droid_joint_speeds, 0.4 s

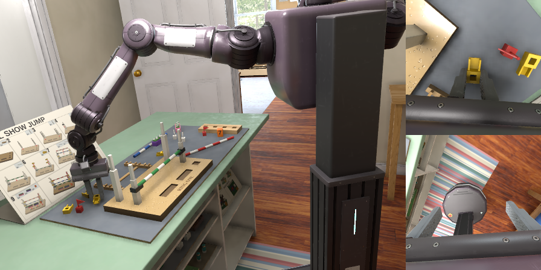R joints 122 36 -106 113 -84 25 165, 420 -135 1099, 0 0 -100, 0 -100 0, 110. L joints 129 67 118 71 28 31 119, 115 734 850, 0 0 -100, -2 100 0, 21. Torso joints 765. Base. Camera -910 471 1379, 93 -10 -34, -15 -98 -11

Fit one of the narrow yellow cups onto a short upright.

[0.00, 0.00, 0.00, 0.00, 0.00, 0.00, 0.00, 0.00, 0.23, -0.68, -0.45, 0.69, 0.32, -0.10, -0.01, 0.89, 0.000, 0.000, 0.000, 0.000]
